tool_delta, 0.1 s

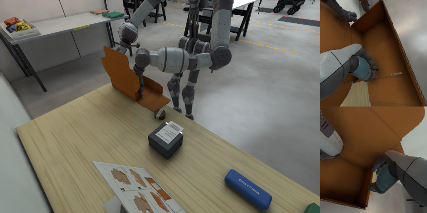R -296 544 981, -8 99 7, -76 -2 -65, 44, tips 21 26 153, 30 90 154, 6 90 155. L -151 620 814, 20 93 -29, 88 -30 -37, 0, tips 23 -45 153, 30 -63 152, 5 -61 152. Base. Camera 643, -1 67 74, 100 2 0

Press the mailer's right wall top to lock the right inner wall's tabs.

R500501508500500500501t501500500i500500500m500500500 L503499512497500501500t502467487i499514494m501506497 B500500500
